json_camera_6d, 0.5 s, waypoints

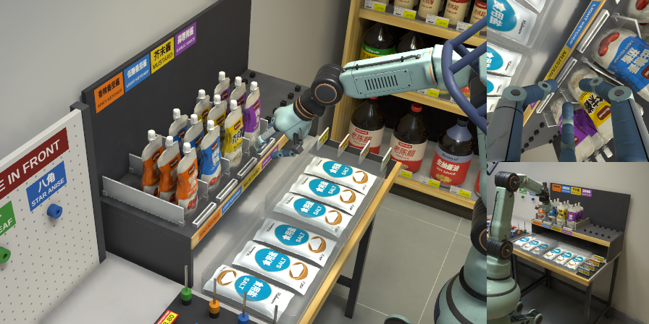R 60 -37 1635, -52 54 66, -75 -66 -6, 36, tips 0 -25 147, 23 13 147, -23 13 147. Base. Camera 1214, 4 -80 -60
{"arm": {"position": [0.060, -0.037, 1.635], "rotation": [-0.402, 0.525, -0.750, -0.752, -0.657, -0.057], "gripper": 0.036, "thumb": [0.000, -0.025, 0.147], "index": [0.023, 0.013, 0.147], "middle": [-0.023, 0.013, 0.147]}, "base": [0.000, 0.000, 0.000]}

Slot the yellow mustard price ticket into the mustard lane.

{"arm": {"position": [0.157, -0.092, 1.768], "rotation": [-0.428, 0.526, -0.735, -0.791, -0.612, 0.023], "gripper": 0.019, "thumb": [0.000, -0.018, 0.145], "index": [0.015, 0.008, 0.145], "middle": [-0.015, 0.008, 0.145]}, "base": [0.000, 0.000, 0.000]}
